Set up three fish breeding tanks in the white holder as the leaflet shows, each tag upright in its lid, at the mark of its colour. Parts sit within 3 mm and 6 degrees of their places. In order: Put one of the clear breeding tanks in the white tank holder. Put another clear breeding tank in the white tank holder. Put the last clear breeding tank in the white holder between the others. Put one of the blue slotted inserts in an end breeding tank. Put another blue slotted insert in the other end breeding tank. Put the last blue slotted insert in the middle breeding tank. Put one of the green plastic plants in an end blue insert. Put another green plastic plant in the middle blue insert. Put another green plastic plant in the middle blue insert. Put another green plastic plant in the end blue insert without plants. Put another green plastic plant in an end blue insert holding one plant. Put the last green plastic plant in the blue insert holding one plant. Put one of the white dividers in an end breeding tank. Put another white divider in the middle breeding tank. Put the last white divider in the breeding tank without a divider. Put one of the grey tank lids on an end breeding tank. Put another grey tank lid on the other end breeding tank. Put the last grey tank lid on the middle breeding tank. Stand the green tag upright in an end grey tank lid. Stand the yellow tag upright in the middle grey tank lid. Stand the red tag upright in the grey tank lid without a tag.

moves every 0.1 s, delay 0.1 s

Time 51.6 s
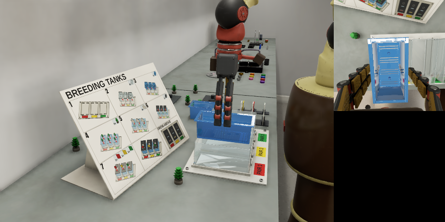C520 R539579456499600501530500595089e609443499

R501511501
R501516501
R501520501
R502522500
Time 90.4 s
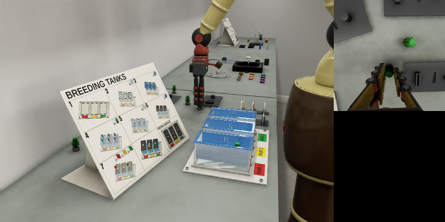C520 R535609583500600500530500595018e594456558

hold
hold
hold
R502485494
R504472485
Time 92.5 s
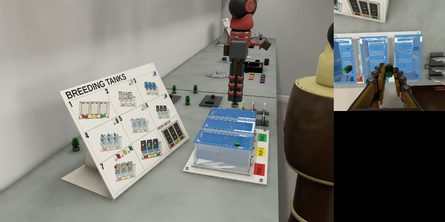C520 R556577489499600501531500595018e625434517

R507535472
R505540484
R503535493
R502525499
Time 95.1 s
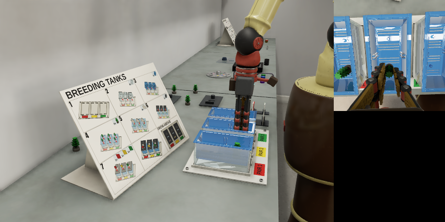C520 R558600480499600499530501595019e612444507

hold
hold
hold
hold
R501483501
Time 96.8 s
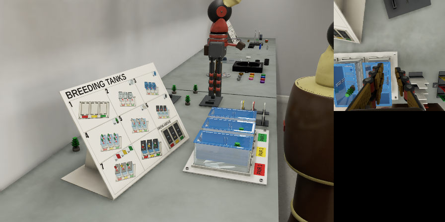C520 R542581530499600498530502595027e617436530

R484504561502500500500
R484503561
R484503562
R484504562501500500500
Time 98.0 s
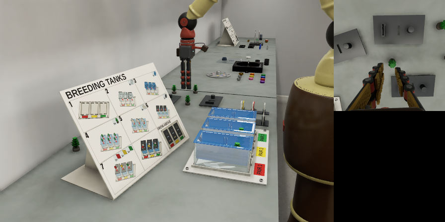C520 R521596599500600499530501595027e592457565

hold
hold
R500498500501500500500
hold
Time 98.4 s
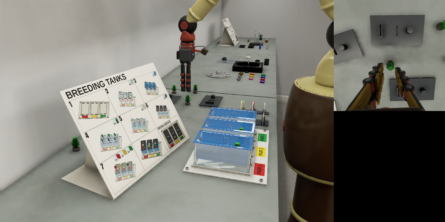C520 R521597600500600500530500595027e592458565

hold
R503506500500500500508
R505512501
R505518501
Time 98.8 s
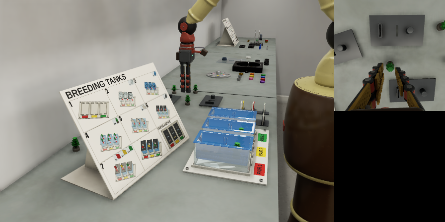C520 R522600600500600500530500595027e591459565

R503520500
R502518499
R501512499
R501505499
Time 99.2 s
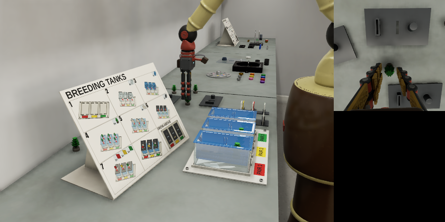C520 R522608600500600500530500595035e588464567

hold
R501498500
hold
R501499500500500500474
hold
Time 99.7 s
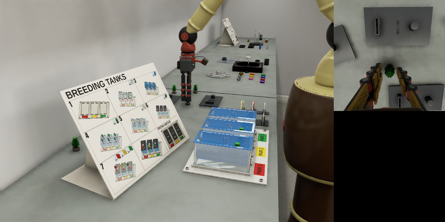C520 R522608600500600500530500595035e588464567

hold
hold
hold
hold
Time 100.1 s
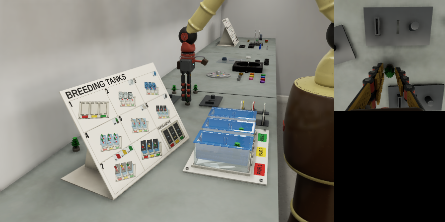C520 R522608600500600500530500595020e588464567

hold
hold
hold
hold
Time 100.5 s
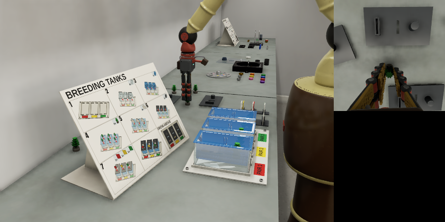C520 R522608600500600500530500595018e588464567

hold
hold
R503493486
R505488470
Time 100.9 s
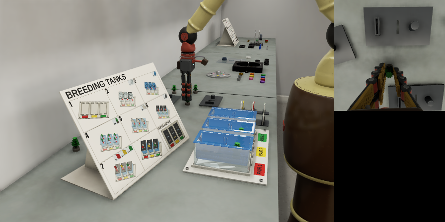C520 R522608600500600500530500595018e588464567

R506483456
R507481447
R507479442499500500500
R508479441
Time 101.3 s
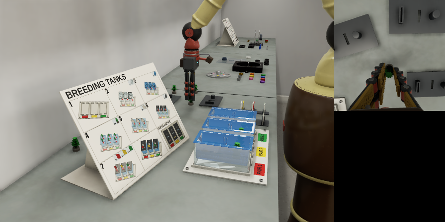C520 R525600576499600501530499595018e594454553

R509479441
R509479441
R508479441
R508479441
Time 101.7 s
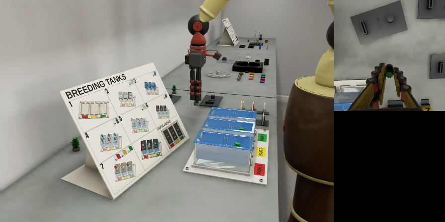C520 R529592551499600501531499595018e601446540

R508478441
R508478442
R508479441498500500500
R508479441
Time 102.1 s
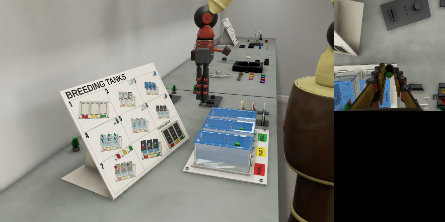C520 R533584525499600500531500595018e608441528

R508478441
R507479442
R507483445
R507491450
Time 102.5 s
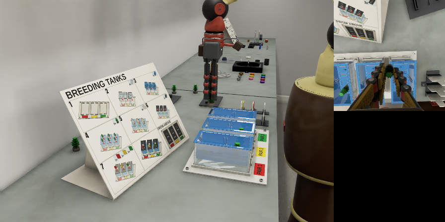C520 R537576500499600500530500595018e614437519

R505505461
R504521472
R502534485
R502540494499501501500
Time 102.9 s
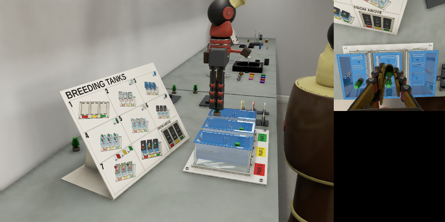C520 R539584487500600500530500595018e610441513

R501535499
R502524501
R502511501
hold
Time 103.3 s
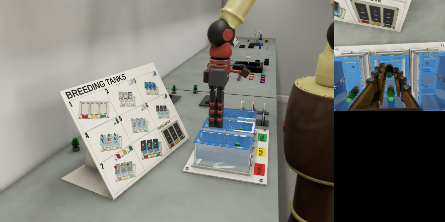C520 R539596486499600499531501595018e604447511

R501499501
hold
hold
hold
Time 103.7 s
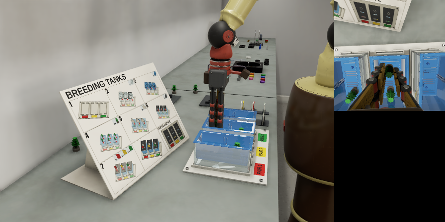C520 R539596487499600499531501595018e604447511

R502499501
R502500501
R501502501
R501503501500500499500
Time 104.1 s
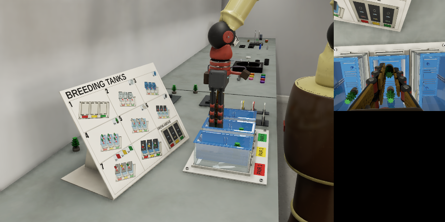C520 R539597487499600499531501595018e603447511

R501504501
R501504501
R502503500
R502503500
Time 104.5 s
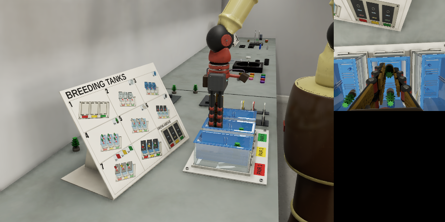C520 R539599487500600499531501595018e602449510

R501502500
hold
R501499501
hold
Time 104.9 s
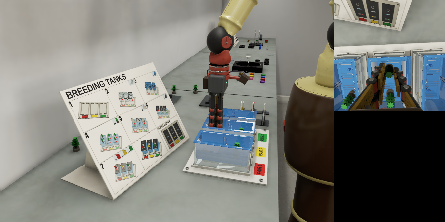C520 R539600487500600499531501595018e601449510

hold
R501499501500500501510
hold
hold
hold
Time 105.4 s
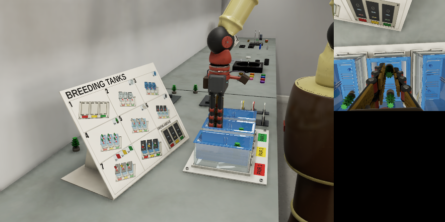C520 R539600487499600499531501595018e601449510

hold
hold
R502498500
hold
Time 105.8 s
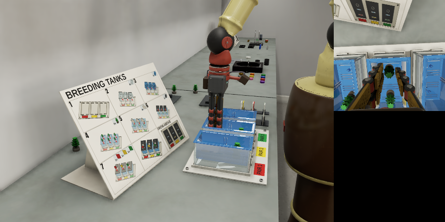C520 R539600487499600499531501595028e601449510

hold
hold
R501483501
R501469502
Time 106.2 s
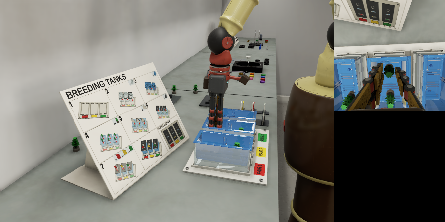C520 R539598487499600499531501595028e603448510

R500462507
R499465517
R494472532
R492481547500500499500
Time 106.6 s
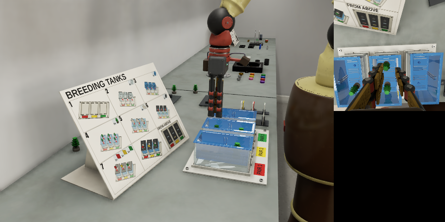C520 R537584494499600499531502595028e610441516

R491489557
R490493560
R490497561
R490499562
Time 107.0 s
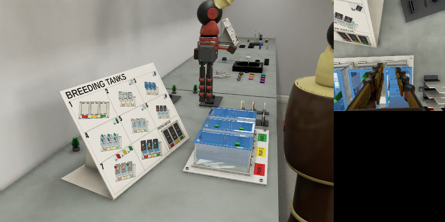C520 R532581519500600498531502595028e609440527

R490501562
R490501562
R491502562501499500500
R490501562
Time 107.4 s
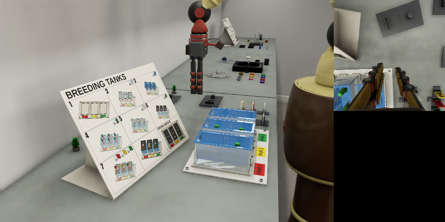C520 R527582545500600498531502595028e604442538

R490502562
R489501562
R490501563
R490501563
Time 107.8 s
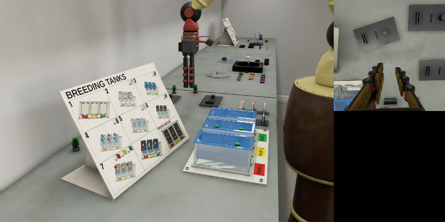C520 R521583572500600498530502595028e599447550

R490502562
R489501562
R490502562
R490502563
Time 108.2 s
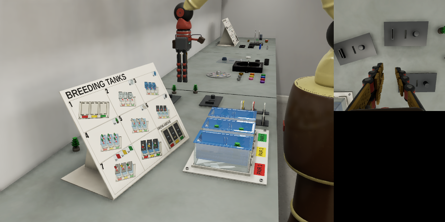C520 R516584595500600498530502595028e595452559

R490502562
R489503562
R490505561502500500500
R490509560
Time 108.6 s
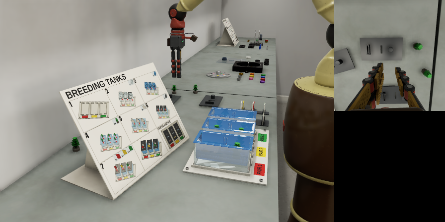C520 R510586625501600499530501595028e588465577

R491514554
R493519546
R495522530
R497521515
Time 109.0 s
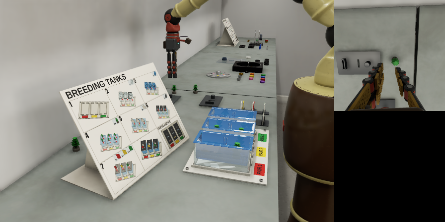C520 R506594645501600499530501595028e583480589

R499512504
hold
hold
hold
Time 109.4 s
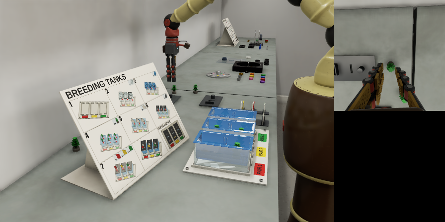C520 R506597647500600500530500595028e582482590

hold
hold
R500499498
R500498497
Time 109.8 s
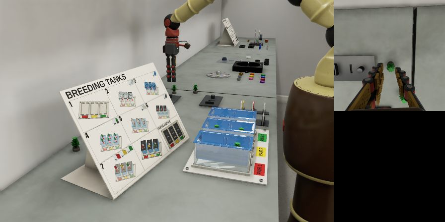C520 R505597647500600500530500595028e582482590

R501498497
hold
hold
hold
R503503500500500500507
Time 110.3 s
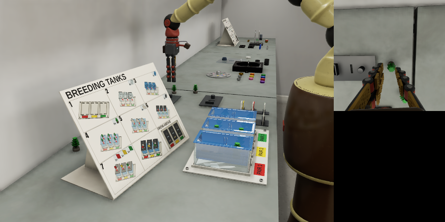C520 R505597646500600500530500595028e582482589

R506509501
R506516501
R503519500500500501500
R502519499
